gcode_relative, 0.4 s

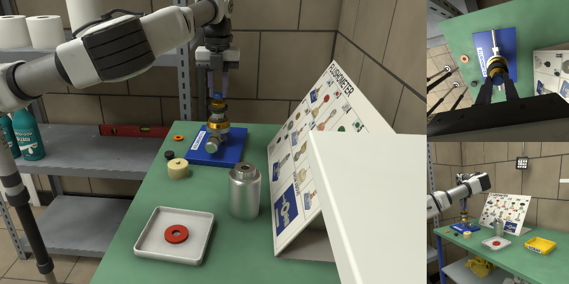R 704 297 171, 1 1 -100, 100 0 1, 24. Base. Camera 786 -557 477, -10 88 -47, 99 11 -1

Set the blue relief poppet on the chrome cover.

G91 G1 X7.7 Y-29.4 Z33.5 A0.0 B0.0 C0.0 S13.8
